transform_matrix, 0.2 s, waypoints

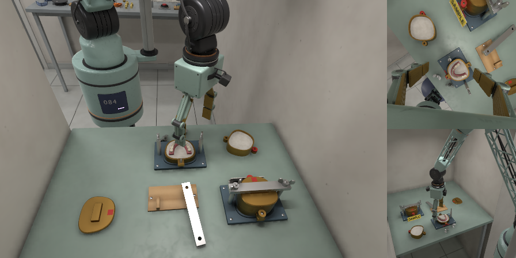R 568 258 130, 1 0 -100, 63 -78 1, 145. Base. Camera 1052 67 625, -67 26 -69, 31 95 6
matrix: 0.780 0.626 0.009 0.568 0.626 -0.780 -0.001 0.258 0.006 0.006 -1.000 0.130; gripper: 0.145
base: 0.000 0.000 0.000

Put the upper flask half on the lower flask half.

matrix: 0.922 0.386 0.001 0.571 0.386 -0.922 0.006 0.301 0.003 -0.006 -1.000 0.139; gripper: 0.133
